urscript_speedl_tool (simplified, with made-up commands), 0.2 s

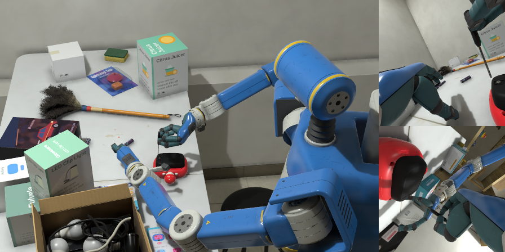R -106 1218 1541, -99 16 -3, 3 2 -100, 0, tips 18 36 107, 19 54 108, 7 44 64. L -211 1313 1536, -14 76 64, 60 58 -55, 85, tips 15 3 124, 21 -97 125, 4 -97 125. Base. Camera 1363, 0 60 80, 100 0 0

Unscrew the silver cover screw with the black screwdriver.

right: speedl(in_tool([0.005, -0.002, -0.001, 1.22, 0.05, 0.14]), a=5)
right: rq_move(255)
right: set_thumb([0.000, 0.000, 0.000])
right: set_index([0.000, 0.000, 0.000])
right: set_middle([0.000, 0.000, 0.000])
left: speedl(in_tool([0.000, 0.000, 0.000, 0.00, 0.00, 0.00]), a=5)
left: rq_move(30)
left: set_thumb([0.000, 0.000, 0.000])
left: set_index([0.000, 0.000, 0.000])
left: set_middle([0.000, 0.000, 0.000])
set_base([0.000, 0.000, 0.00])
